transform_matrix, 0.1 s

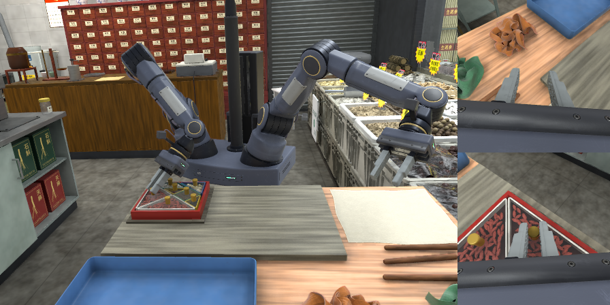R 492 -57 78, 68 -35 -65, -46 -89 0, 16. L 485 590 199, 73 -35 -59, -44 -90 0, 40. Camera 1281 583 538, -85 -40 -34, -41 91 -5
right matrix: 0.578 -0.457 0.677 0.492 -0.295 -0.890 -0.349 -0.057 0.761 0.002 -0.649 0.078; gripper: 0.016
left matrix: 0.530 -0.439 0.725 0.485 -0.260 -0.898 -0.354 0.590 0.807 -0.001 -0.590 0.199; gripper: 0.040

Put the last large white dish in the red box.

right matrix: 0.578 -0.456 0.677 0.492 -0.294 -0.890 -0.349 -0.057 0.761 0.002 -0.648 0.077; gripper: 0.040
left matrix: 0.530 -0.440 0.725 0.485 -0.261 -0.898 -0.354 0.590 0.807 -0.001 -0.591 0.199
